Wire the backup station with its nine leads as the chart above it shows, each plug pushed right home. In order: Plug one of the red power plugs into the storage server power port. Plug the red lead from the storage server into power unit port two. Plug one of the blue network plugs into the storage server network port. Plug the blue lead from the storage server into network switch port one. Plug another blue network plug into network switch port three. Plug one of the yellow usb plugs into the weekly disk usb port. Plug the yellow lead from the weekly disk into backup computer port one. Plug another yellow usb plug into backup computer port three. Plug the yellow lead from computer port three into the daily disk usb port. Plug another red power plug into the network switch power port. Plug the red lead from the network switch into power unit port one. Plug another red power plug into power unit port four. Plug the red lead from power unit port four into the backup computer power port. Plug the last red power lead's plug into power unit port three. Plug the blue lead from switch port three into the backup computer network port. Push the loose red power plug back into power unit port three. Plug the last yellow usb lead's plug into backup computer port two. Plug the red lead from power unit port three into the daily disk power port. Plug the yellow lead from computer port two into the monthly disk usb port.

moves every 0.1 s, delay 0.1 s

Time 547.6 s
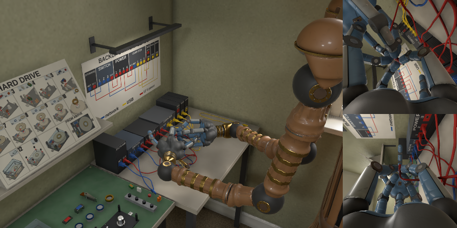C530 R506724588401499483511571430007t500485675i511500673m500512674r488500673e621693511 L498724589510500599500600500002t500510662i616500677m500488661r384500677e579710465

Rt500494504i508500505m500509505r492500505
Rt500496505i511500506r489500506
hold
Rt500502501
Rt500505500
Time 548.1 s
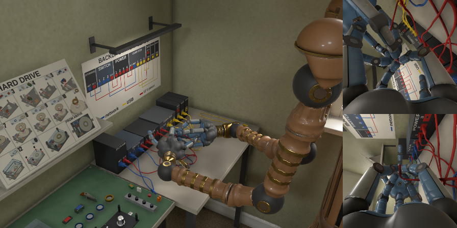C530 R506724588401499484511571430018t500482679i520500678m500520678r479500678e621693511 L498724589510500599500600500002t500510662i616500677m501488661r384500677e579710465

Rt500505500
Rt500505500
Rt500505500
Rt500505500
R501499500t500502499i497500499m500497499r502500499
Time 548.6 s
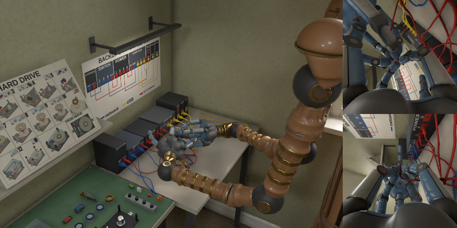C530 R506723588401499484511571430011t500489679i521500679m500520679r478500678e621693511 L498724589510500599500600500002t500510662i616500677m501488661r384500677e579710465

Rt500505497i492500497m500492497r508500497
Ri491500497m500491497
hold
Rt500504498i496500498m500496498r503500499
Rt500505497i495500497m500495497r504500498
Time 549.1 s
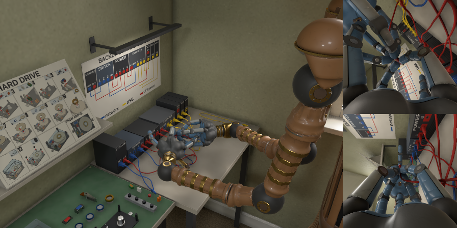C530 R506723588401499484511571430003t500491678i513500676m500514677r486500676e621693511 L498724589510500599500600500002t500510662i616500677m501488661r384500677e579710465

Rt500506497i494500497m500494497r505500498
Rt500507496i494500496m500493496r506500497
Rt500508496i493500496m500492496r506500497
Rt500508495i492500495m500491495r507500496
Rt500509495i491500495m500490494r508500496 Li499500500m498521483
Rt500510494i490499494m500488493r509500495
Ri489499494m500487493r510500495
Rt500511493i488499493m500486492r510499494
Rt500512493i489500493m500485491r511499493
Rt500513492i489500493m500484490r511500492
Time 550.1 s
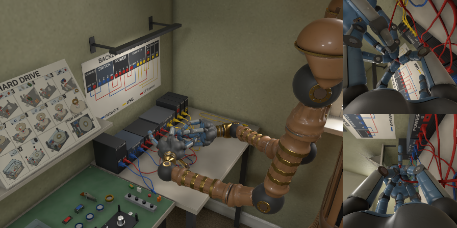C530 R506723588401499484511571430002t500492678i510500674m500513676r489500675e621693511 L498724589510500599500600500002t500510662i615500677m501488661r384500677e579710465

Rt500514492i488500493r512500492 Lt500490492m499516488
Rt500514491i487500492m500482489r513500491 Lt500496497m500506496
Rt500515490i486500491m500481488r514499490 Lt500501500m500499500
Rt500516490i485500490m500480487r516499490 Lt500501500
Lt500502500m500498500
Lt500502500m500498500
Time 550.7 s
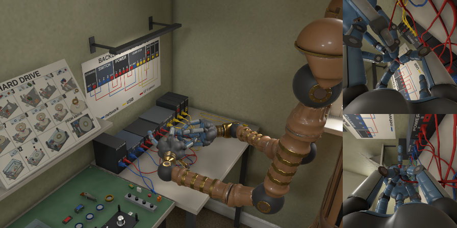C530 R506723588401499484511571430001t500492678i509500674m500513676r489500674e621693511 L498724589510500599500600500006t500512662i615500677m501487662r384500677e579710465

Lt500507500i507500497m500494500r493500497
Lt500511500i519500490m499491500r483500491
Lt500511501i520500489m499493501r483500490
Lt500505501i519500488r484500489
Lt500500501i514500489r485500489
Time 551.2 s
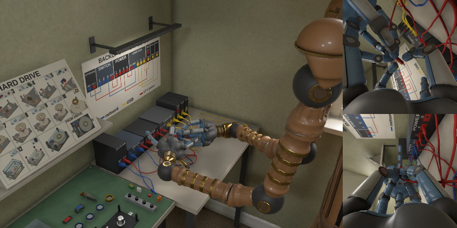C530 R506724588401499484511571430001t500493678i509500674m500513676r489500674e621693511 L498723589510500599500600500026t500524662i632500668m500479662r369500669e579710465

Lt500498500i507500495
Lt500498500i508500494r492500494
L502500495i509499492r497500497
L501499489i514499488r498500498
L500497480499500499500i515499487
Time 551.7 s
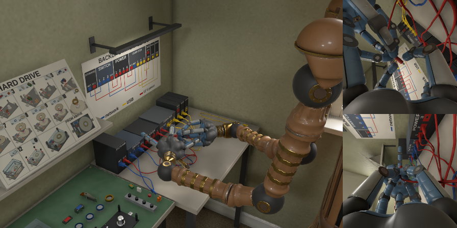C530 R506724588401499484511571430001t500493678i509500674m500513676r489500674e621693511 L498724588510500599500600500024t500522663i638500664m500478663r355500659e580710464

L498494474497499497500i511499490
R500500502503501500500 L496489471492496493500i506500494
R499500504508502498500 L494483471489494487500i499500501
R497501505514503496500 L493480477488492481500i499500501
R496502506518505494500 L494480484487490476500i498500502
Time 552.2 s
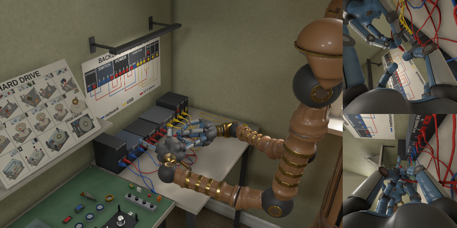C530 R505724589401503486511577437001t500493678i509500674m500513676r489500674e622693511 L495718573503513599516598487024t500522663i649500655m500478663r354500658e589711461

R495502508521507493500 L495481489488488473500
R493503509525507492500 L496484492490487471500i499500501
R493504510527508492500e502495489 L497485493493486469500
R493504510527508491500 L497485493494485469500
R493503509527508491500 L497486493494484470500
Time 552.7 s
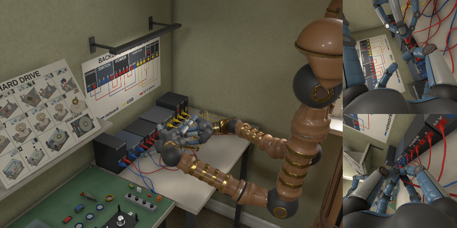C530 R501727595402519503518595475001t500493678i509500674m500513676r489500674e624691506 L492710567493533594569570481024t500522663i647500657m500478663r354500657e590711461

R493504509527508491500 L497486493495482470500
R492505509528509491500 L497487493496480470500
R491508510528509492500 L497488493497479470500
R490512511528509492500 L497490493498477471500
R488516511526508492500 L497492493499476471500
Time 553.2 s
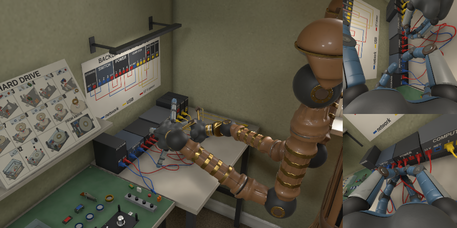C530 R496731601409526531534591523001t500493678i509500674m499513676r489500674e629692504 L489704562482548586598517511024t500522663i646500657m500478663r354500657e588711462

R487520511523507492500 L497493494500475472500
R487522511520506493500 L497495494501473472500
R488520510516505495500 L497496493502471473500
R490518509511504497500 L497497492502471474500
R493513506505502499500 L498497493503473477500
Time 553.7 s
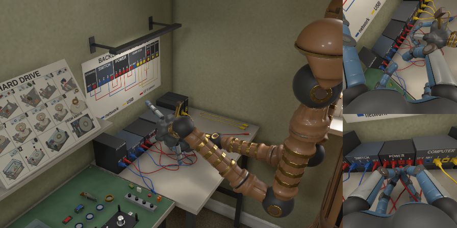C530 R488741608416522550549572550001t500493678i509500674m499513676r489500674e630699518 L486702558470560574574466558024t500522663i646500657m500478663r354500657e586711463

R497508503 L498498494503476481500
R500503501500500500500 L499498496502482487500
L500499498501489492500
L501499499500495496500
L501499500
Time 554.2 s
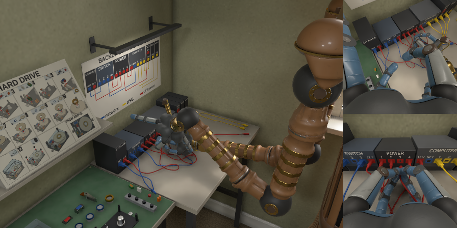C530 R486744609417521552550570552001t500493678i509500674m499513676r489500674e630700521 L484702555463567565538447576024t500522663i646500657m500478663r354500657e585711464

hold
hold
R500498501500498500500
R498496502501497501500
R496495504501497501500
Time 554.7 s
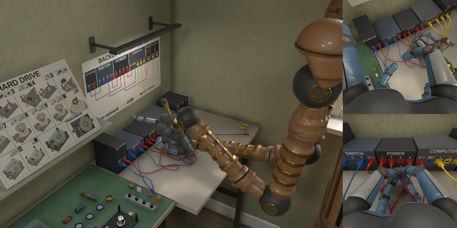C530 R485744609416520550548570553001t500493678i509500674m499513676r489500674e631701523 L484702555463567565538447576024t500522663i646500657m500478663r354500657e585711464

R496496505500496501500
R497497503
R499498503500499501500
hold
hold
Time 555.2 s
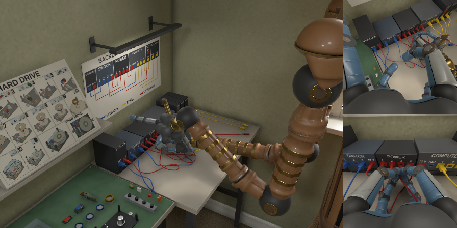C530 R483743611414519547546570555001t500493678i509500674m499513676r489500674e631703527 L484702555463567565538447576024t500522663i646500657m500478663r354500657e585711464

R501499500
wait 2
R499499501
R497499502
R496499503
R497499502
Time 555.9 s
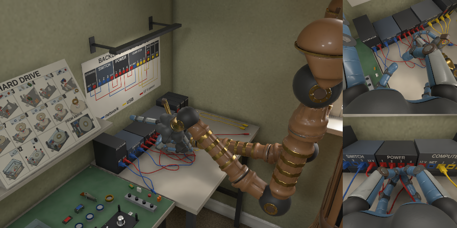C530 R482743611414519547546570555001t500493678i509500674m499513676r489500674e630703528 L484702555463567565538447576024t500522663i646500657m500478663r354500657e585711464

R497499503
R496499503
R495500504
R495500504
R494500505
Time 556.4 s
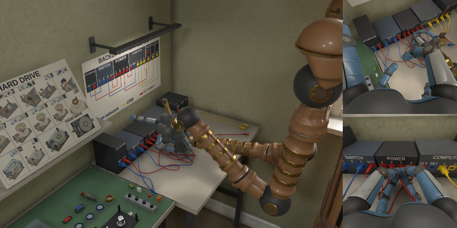C530 R481743612414519547546570555000t500493678i509500674m499513676r489500674e629703529 L484702555463567565538447576024t500522663i646500657m500478663r354500657e585711464

R494499504
R493499505
R492499506
R500500500
hold
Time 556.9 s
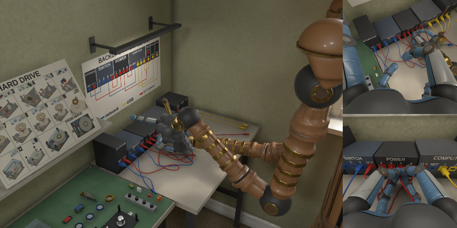C530 R481743613414519547546570555001t500493678i509500673m499513676r489500674e629703529 L484701555463567565538447576024t500522663i646500657m500478663r354500657e584711464

hold
hold
hold
hold
R501499500
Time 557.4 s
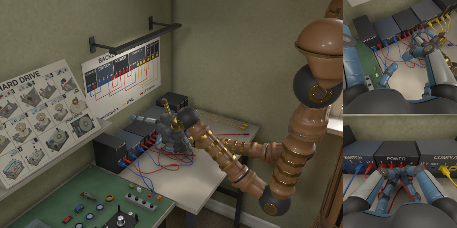C530 R480743612414519547546570555001t500493678i508500673m499513676r489500674e629703529 L484702555463567565538447576024t500522663i646500657m500478663r354500657e585711464

hold
hold
hold
R501499500
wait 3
Rt500516489i485500490m501479486r516500489
Rt500513491i488500492m501482489r514500491
Rt500502497i498500499m501493496r504500498
Rt500489501i509500504m501504501r493500503
Rt500487501i512500505m501508502r490500504
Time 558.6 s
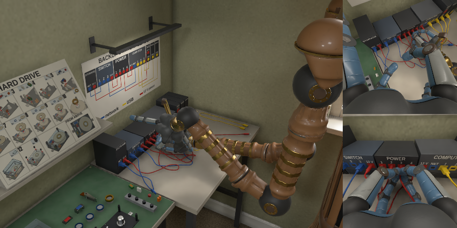C530 R481743612414519547546570555002t500491677i509500674m499513676r489500675e629703529 L484702555463567565538447576024t500522663i646500657m500478663r354500657e585711464

Rt500487502i513500506m501509503r489500505
Rt500494501i508500503m501508503r491500504
Ri502500501m500506502r493500502
Rt500501500m500504502r496500502
Rr497499501
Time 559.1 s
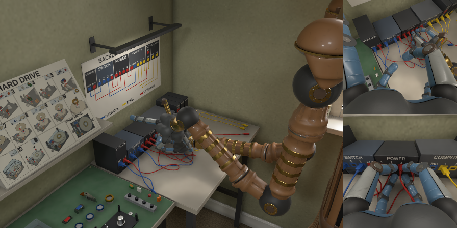C530 R481743612414519547546570555024t500478679i522500679m500522679r477500680e629703529 L484702555463567565538447576024t500522663i646500657m500478663r354500657e585711464

Rr499499501
R502498500r500499500
R504497499m501500500r501500499
R507497496m500499500
R512496493t500499500i501500500r501500499
R515493489t500494500i506500500m500505499r495500499
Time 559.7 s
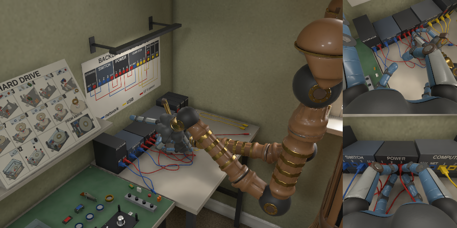C530 R483743611414519547546570555024t500479679i521500679m500523680r477500679e632703526 L484702555463567565538447576024t500522663i646500657m500478663r354500657e585711464

R518492486t500489500i510500500m500509499r490500499
R518491485497501501500t500491500m500508499r492500500
R518490486493502502500
R517489487488503503500
R516487489483505504500
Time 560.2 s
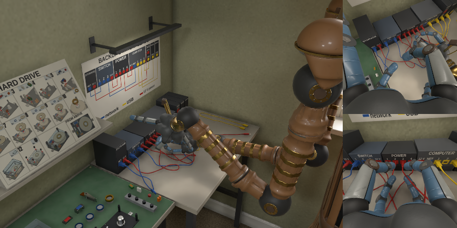C530 R492738603414521547545575549042t500469679i530500679m500531679r469500679e635697510 L484702555463567565538447576024t500522663i646500657m500478663r354500657e585711464

R515485494482505503500
R515482501483505503500
R516481509486504501500
R516480516490502499500
R515480519494501498500
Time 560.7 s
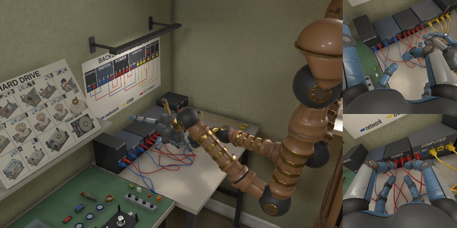C530 R500729603417531545544587521043t500469679i531500679m500531679r469500679e619678491 L484702555463567565538447576024t500522663i646500657m500478663r354500657e585711464

R514482519497501498500
R511486515499501498500
R507491510
R505495506
R503497502500500500500
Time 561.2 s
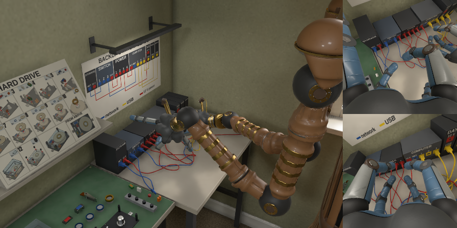C530 R506722611418536545547587517043t500469679i531500679m500531679r469500679e612673490 L484702555463567565538447576024t500522663i646500657m500478663r354500657e585711464

hold
hold
hold
Re506508504
Re517518508
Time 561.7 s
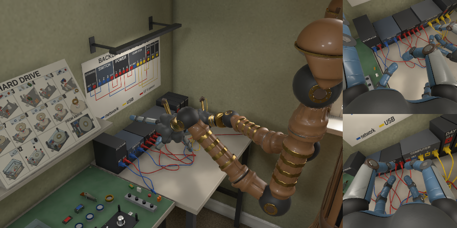C530 R506722611418536545547587517043t500469679i531500679m500531679r469500679e613674490 L484702555463567565538447576024t500522663i646500657m500478663r354500657e585711464

R501499501e523522511
Re524522513
Re523522514
Re522521515
Re522520516
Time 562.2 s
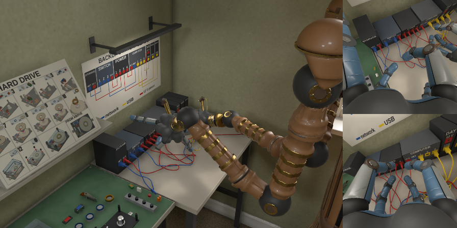C530 R506722611418536545547587517043t500469679i531500679m500531679r469500679e626686497 L484702555463567565538447576024t500522663i646500657m500478663r354500657e585711464

Re521518517
Re520517518
Re519517519
Re518516519
Re517515520
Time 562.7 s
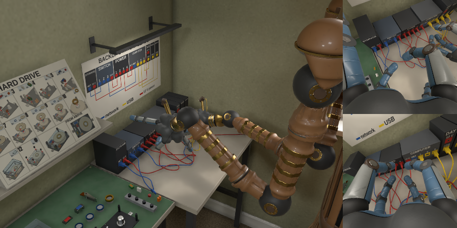C530 R506722611418536545547587517043t500469679i531500679m500531679r469500679e638695506 L484702555463567565538447576024t500522663i646500657m500478663r354500657e585711464

Re517514521
Re516513521
Re515513522
Re515512522
Re514511523
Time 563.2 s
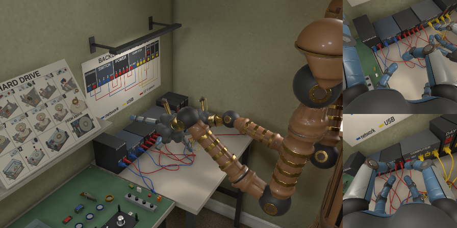C530 R506722611418536545547587517043t500469679i531500679m500531679r469500679e647702517 L484702555463567565538447576024t500522663i646500657m500478663r354500657e585711464

Re513510523
Re513509524
Re512509524
Re511508523
Re510507523
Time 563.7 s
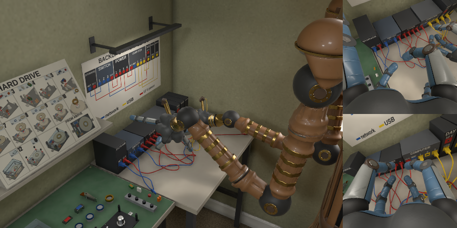C530 R506722611418535545547587517043t500469679i531500679m500531679r469500679e655707529 L484702555463567565538447576024t500522663i646500657m500478663r354500657e585711464

Re509506523
Re508505522
Re507505520
hold
hold
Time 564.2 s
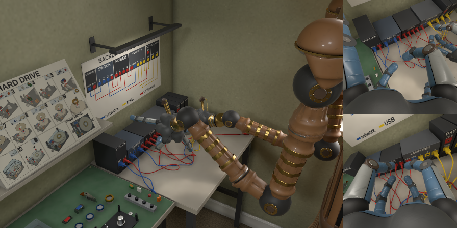C530 R506722611418535545547587517043t500469679i531500679m500531679r469500679e659710538 L484702555463567565538447576024t500522663i646500657m500478663r354500657e585711464

hold
hold
R504498507500499499500 L505499505497504502500t500501500m500499500
R508497516501499498500e497500503 L510499512493508505500
R512496529503499497500e497501507 L516499521489515509500
R516495540505498496500 L522499529485521512500
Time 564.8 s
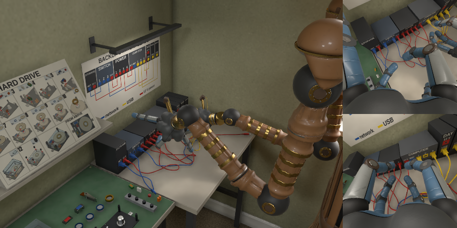C530 R508722616418537545549585519043t500469679i531500679m500531679r469500679e658710540 L487702558465570563548455576025t500523663i646500657m500477663r354500657e581710465

R520493550506498494500 L527499537481527515500
R523491557507498493500 L531500543479532516500
R523491560507497493500 L532505544479534516500
R523492560506497493500 L532511544480535515500
R524492559506498493500 L532519543481536513500
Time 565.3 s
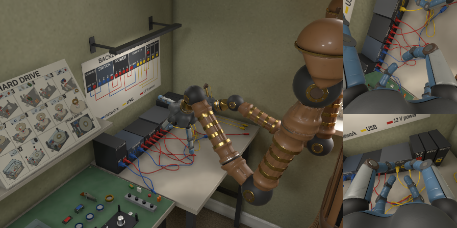C530 R519718646421541546557576531043t500469679i531500679m500531679r469500679e656711554 L503704580476583551591501542026t500523663i646500657m500477663r354500657e567706477

R524493558507498494500 L532526543482537511500
R521495552506498494500 L532531543484539509500e473485523
R518497543505498495500 L531534542486539508500e473483524
R513498530504498496500 L530536542487539507500
R508498519 L531535541488540505500
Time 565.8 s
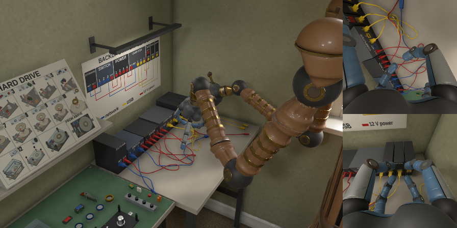C530 R530716675423544547563565542043t500469679i531500679m500531679r469500679e652711568 L520722605490594534591523465026t500523663i646500657m500477663r354500657e552697491

R504499508501500499500 L528530537491536503500
L523526530493530502500
R500498498 L517518521496522501500
L511510513498514500500
L505504506500506499500
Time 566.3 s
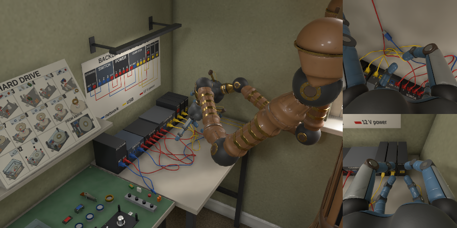C530 R532716679424545547564564543043t500469679i531500679m500531679r469500679e652711569 L533737622499598520555517418026t500523663i646500657m500477663r354500657e546687506

hold
hold
hold
L500499499500500500500
hold
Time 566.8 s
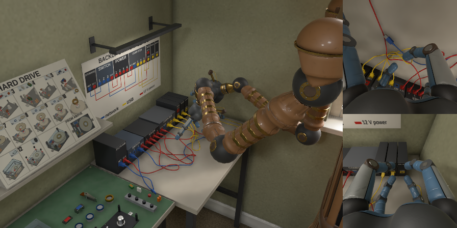C530 R532716679424545547564564543043t500469679i531500679m500531679r469500679e652711569 L534738623501598520553517417026t500523663i646500657m500477663r354500657e546687506

R500498498
hold
hold
hold
B500496500
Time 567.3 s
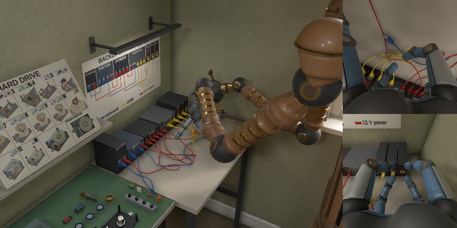C530 R532716679424545547564564543043t500469679i531500679m500531679r469500679e652711569 L534738623501598520552517416026t500523663i646500657m500477663r354500657e546687506

B500486500
B500476500
B500473501
B500479500
hold
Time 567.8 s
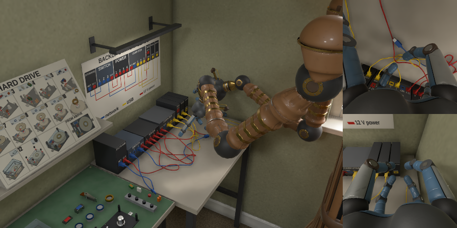C530 R538716689424545547564564543043t500469679i531500679m500531679r469500679e657711579 L540738633500598520552517416026t500523663i646500657m500477663r354500657e551687516

hold
hold
hold
hold
hold
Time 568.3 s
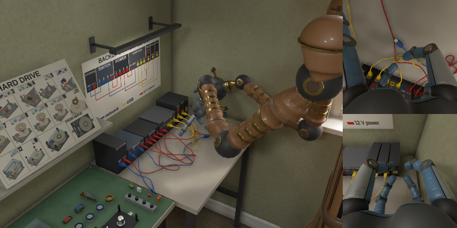C530 R537715687424545547564563543043t500469679i531500679m500531679r469500679e657711578 L539738631501598520553517417026t500523663i646500657m500477663r354500657e551687515

hold
hold
hold
hold
R501499499 L502504500498500501500t500499500
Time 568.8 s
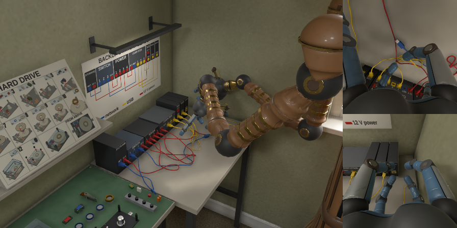C530 R537716688424545547564564543043t500469679i531500679m500531679r469500679e658711579 L540738632501598520552517417026t500523663i646500657m500477663r354500657e551687516

R501499500 L504509501495501501500
L506517503492501502500
L507523504490501503500
L509528504489501504500
L508528503490501504500
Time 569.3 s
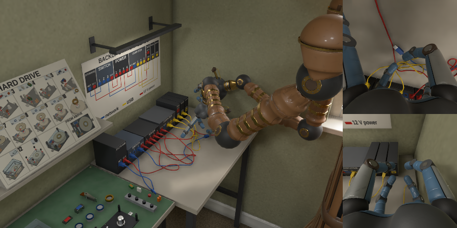C530 R537716688424545547564564543043t500469679i531500679m500531679r469500679e657711579 L543749634496600504551505414025t500522663i646500657m500477663r354500657e553681527

L505524501493501502500
L503517500497500501500
L501511499
L501506498t500497500m500503500
L501506497t500495500m501508501
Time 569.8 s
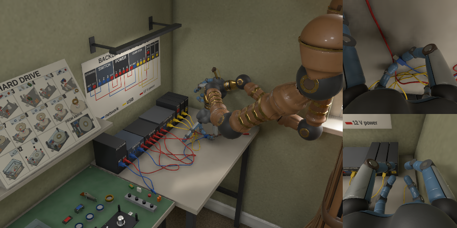C530 R537715688424545547564564543043t500469679i531500679m500531679r469500679e657711579 L544757635495600498550501413024t500522663i647500657m500478661r354500657e556678532

L501505497499500501500t500495500m500498502
L502505497t500495500
Lt500499499m500500501
Lt500496496i496500503m501508497r504500504
Lt500492492i493500506m501516491r507500506
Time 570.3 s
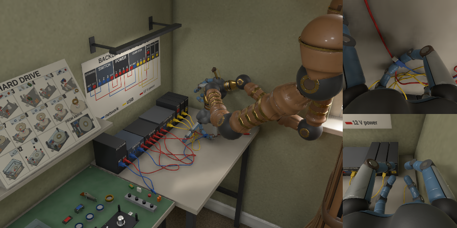C530 R537716688424545547564564543043t500469679i531500679m500531679r469500679e657711579 L544758635495600498550501413013t500516661i647500656m500482660r354500658e555678532

Lt500487490i492500507m500520486
Li493500506r508500506
Li493500506m500517488r508500506
Li493500506r508500506
Lr508500505
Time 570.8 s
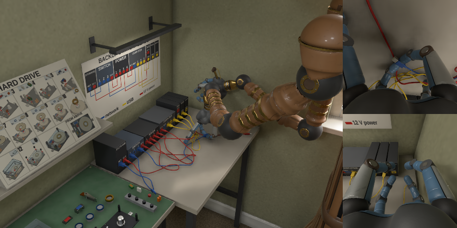C530 R537716688424545547564564543043t500469679i531500679m500531679r469500679e657711579 L544758635496600498550501413009t500513659i646500657m499485659r366500667e555678532

Li493500506r508500505
Lr508500505
Lm500518487r508500505
hold
L501503497r508500505
L501501497
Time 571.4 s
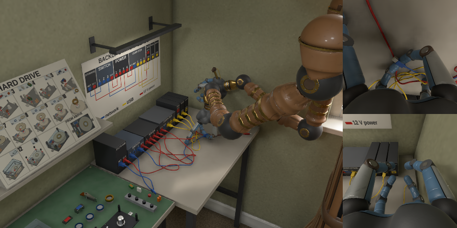C530 R537716688424545547564564543043t500469679i531500679m500531679r469500679e657711579 L544757635495600498550501413009t500513660i647500657m500485659r370500670e556678532

L500496497
L499489496
L498482496t500489492i492500506r504500502
L498476495499497501500i492500506r503500501
L497474494499493500500i492500506
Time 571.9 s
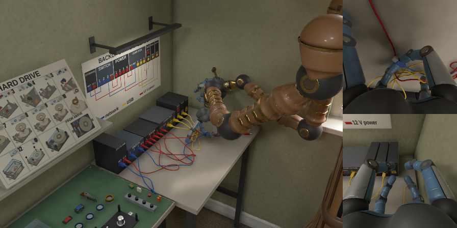C530 R537716688424545547564564543043t500469679i531500679m500531679r469500679e658711579 L543752634494600497550500414008t500514660i638500664m500485660r378500675e554678531

L497477491500485500500i492500505m500518486r503500501
L498480488500476500500i492500505r504500502e497502496
L498484484499467500500i492500505r505500502
L497487482499460500500i492500505
L497491480500457500500i491500505
